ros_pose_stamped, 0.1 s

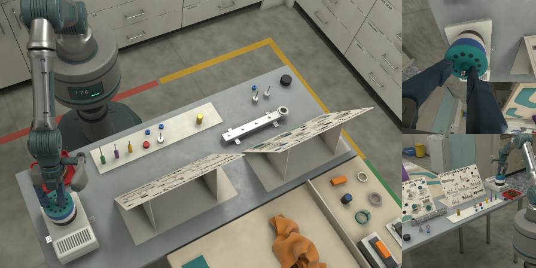R 727 -140 167, 37 -8 -93, 22 98 0, 34. Base. Camera 1268 51 1444, -46 22 -86, 28 96 9
pose: {position: {x: 0.7272, y: -0.1399, z: 0.1668}, orientation: {x: 0.107, y: 0.976, z: -0.019, w: 0.190}}
gripper: {position: 0.0341}
base: {forward: 0.0000, left: 0.0000, turn_left: 0.000}

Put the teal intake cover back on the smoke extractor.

pose: {position: {x: 0.7276, y: -0.1386, z: 0.1677}, orientation: {x: 0.107, y: 0.976, z: -0.019, w: 0.190}}
base: {forward: 0.0001, left: 0.0000, turn_left: 0.000}
